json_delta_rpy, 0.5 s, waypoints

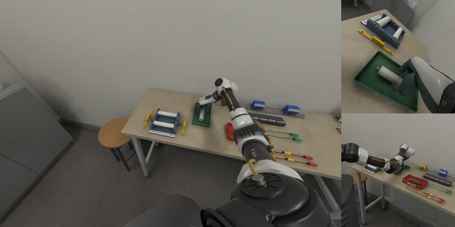R 487 -532 876, 0 0 -100, 71 71 0, 15, tips 15 26 124, 15 67 125, 7 44 74, -10 40 66, -21 39 60. Base. Head -30 42. Camera 85 -48 1440, 61 -37 -70, -50 -87 2

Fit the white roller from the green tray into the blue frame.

{"arm": {"position": {"x": 0.0, "y": 0.6, "z": -3.1}, "rotation": {"roll": 0.1, "pitch": 0.1, "yaw": 0.0}, "grip": 0.00, "thumb": {"thumb_x": 0.5, "thumb_y": 13.9, "thumb_z": -3.2}, "index": {"index_x": 1.9, "index_y": -13.6, "index_z": -3.2}, "middle": {"middle_x": 0.0, "middle_y": 0.0, "middle_z": -3.0}, "ring": {"ring_x": 0.0, "ring_y": 0.0, "ring_z": -3.0}, "little": {"little_x": 1.0, "little_y": 0.0, "little_z": -3.0}}}
